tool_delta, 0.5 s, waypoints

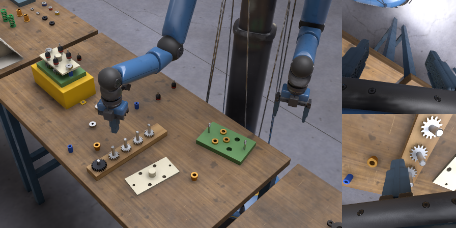R -199 1104 1109, -1 100 -1, 95 0 -31, 0. L 443 1119 1196, 0 100 0, 95 0 -32, 94. Base. Camera 1215, 0 68 73, 100 0 0

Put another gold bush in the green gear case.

R479427559499501500540 L500499500 B500500500
